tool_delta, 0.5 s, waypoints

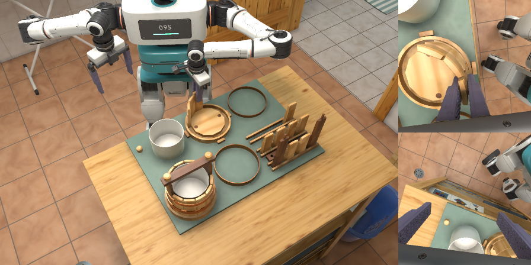R -339 1003 972, 0 100 0, 71 0 70, 128. L -32 1165 1021, 0 100 1, -50 -1 86, 14. Base. Camera 1282, -2 81 58, 100 2 0

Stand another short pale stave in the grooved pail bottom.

R500500500 L499500514500500500486 B500500500
